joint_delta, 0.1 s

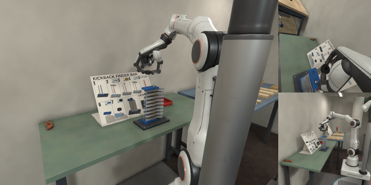R joints 32 -2 82 3 105 -103, 512 -120 294, 2 0 -100, 76 65 2, 20, tips 24 39 154, 24 96 155, 9 63 89, -14 61 79, -31 59 72. Torso joints 275. Base. Camera -156 380 451, 79 -53 -30, -55 -84 2

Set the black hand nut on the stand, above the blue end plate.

R526551467472583365485t501513496i502488495m500500501r500500500l501499501 B500500500
